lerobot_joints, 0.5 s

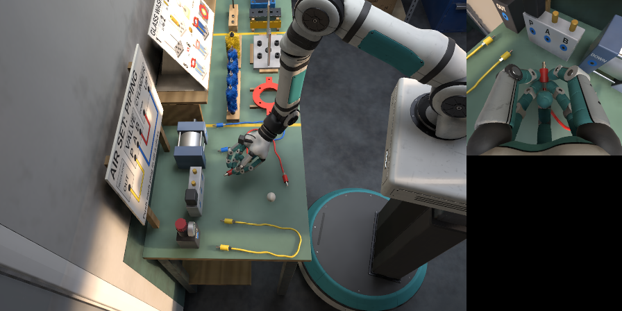R joints 7 64 114 -58 -49 147, 573 101 85, 50 59 -64, 11 -77 -63, 22, tips 0 -25 146, 23 -8 147, 7 9 150, 13 -17 94, -11 -4 150. Torso joints 859. Base. Camera 355 636 1150, 20 -47 -86, -96 -29 -6
{"j1.pos": 7.0, "j2.pos": 63.5, "j3.pos": 114.1, "j4.pos": -58.3, "j5.pos": -49.1, "j6.pos": 146.9, "grip.pos": 14, "thumb_x.pos": 0.0, "thumb_y.pos": -24.6, "thumb_z.pos": 146.1, "index_x.pos": 23.4, "index_y.pos": -7.9, "index_z.pos": 146.7, "middle_x.pos": 7.3, "middle_y.pos": 9.2, "middle_z.pos": 149.8, "ring_x.pos": 12.5, "ring_y.pos": -16.6, "ring_z.pos": 93.7, "little_x.pos": -11.3, "little_y.pos": -4.3, "little_z.pos": 150.4, "t1.pos": 858.7, "forward.pos": 0.0, "left.pos": 0.0, "turn_left.pos": 0.0}

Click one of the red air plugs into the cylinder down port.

{"j1.pos": -1.3, "j2.pos": 61.8, "j3.pos": 120.7, "j4.pos": -19.8, "j5.pos": -52.6, "j6.pos": 142.7, "grip.pos": 5, "thumb_x.pos": 0.0, "thumb_y.pos": -24.7, "thumb_z.pos": 146.1, "index_x.pos": 23.5, "index_y.pos": -7.9, "index_z.pos": 146.7, "middle_x.pos": 0.3, "middle_y.pos": 3.7, "middle_z.pos": 145.9, "ring_x.pos": 12.6, "ring_y.pos": -16.6, "ring_z.pos": 93.5, "little_x.pos": -2.5, "little_y.pos": -0.3, "little_z.pos": 145.4, "t1.pos": 858.7, "forward.pos": 0.0, "left.pos": 0.0, "turn_left.pos": 0.0}
